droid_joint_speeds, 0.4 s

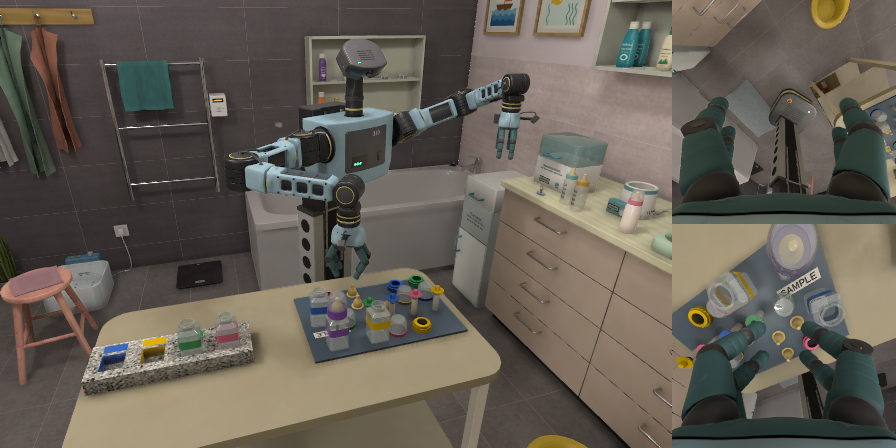R joints 94 80 -96 110 -90 88 -5, 425 -371 182, 0 -1 -100, -81 -59 1, 36, tips 19 -26 131, 19 26 131, -19 26 131, -19 -26 131. L joints 131 70 -107 99 -73 109 -29, 428 364 369, 0 0 -100, 52 -86 0, 112, tips 19 66 131, 19 -66 131, -19 -66 131, -19 66 131. Torso joints 723. Base. Camera 1119 -1019 757, -68 60 -42, 66 75 0

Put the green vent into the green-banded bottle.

[-0.27, -0.33, -0.13, -0.13, -0.19, -0.34, 0.22, 0.68, 0.000, 0.000, 0.000, 0.000, 0.000, 0.000, 0.000, 0.000, 0.000, 0.000, 0.000, 0.000, 0.00, 0.01, 0.00, 0.01, 0.00, 0.00, 0.00, 0.00, 0.000, 0.000, 0.000, 0.000, 0.000, 0.000, 0.000, 0.000, 0.000, 0.000, 0.000, 0.000, 0.000, 0.000, 0.000, 0.000]
